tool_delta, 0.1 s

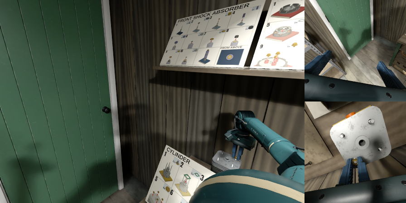R 418 455 566, 0 100 0, -57 0 82, 12. L -468 194 -46, -20 53 83, 91 41 -5, 110. Base. Head -50 17. Camera 692, 0 29 96, 100 0 0

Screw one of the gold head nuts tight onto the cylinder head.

R499499503500500500488 L500500500 B500500500
